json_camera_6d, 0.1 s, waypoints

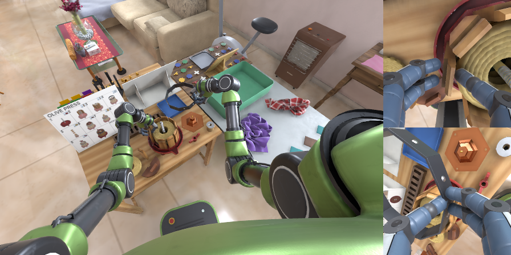R 27 -152 853, -31 28 91, 85 52 13, 0, tips 0 -7 145, 12 7 146, -12 7 146. L -255 27 952, -3 53 85, 95 -24 18, 17, tips 0 18 146, 12 -16 147, -12 -17 147. Base. Camera 1757, 0 -51 -86
{"right": {"position": [0.027, -0.152, 0.853], "rotation": [0.433, -0.809, 0.397, 0.847, 0.516, 0.127], "gripper": 0.000, "thumb": [0.000, -0.007, 0.145], "index": [0.012, 0.007, 0.146], "middle": [-0.012, 0.007, 0.146]}, "left": {"position": [-0.255, 0.027, 0.952], "rotation": [-0.297, -0.817, 0.494, 0.954, -0.235, 0.185], "gripper": 0.017, "thumb": [0.000, 0.018, 0.146], "index": [0.012, -0.016, 0.147], "middle": [-0.012, -0.017, 0.147]}, "base": [0.000, 0.000, 0.000]}

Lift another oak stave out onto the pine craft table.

{"right": {"position": [0.027, -0.153, 0.852], "rotation": [0.430, -0.810, 0.398, 0.849, 0.513, 0.125], "gripper": 0.000, "thumb": [0.000, 0.016, 0.131], "index": [0.012, -0.011, 0.136], "middle": [-0.012, -0.010, 0.137]}, "left": {"position": [-0.255, 0.029, 0.956], "rotation": [-0.313, -0.816, 0.487, 0.949, -0.248, 0.194], "gripper": 0.008, "thumb": [0.000, 0.013, 0.145], "index": [0.012, -0.010, 0.147], "middle": [-0.012, -0.012, 0.147]}, "base": [0.000, 0.000, 0.000]}
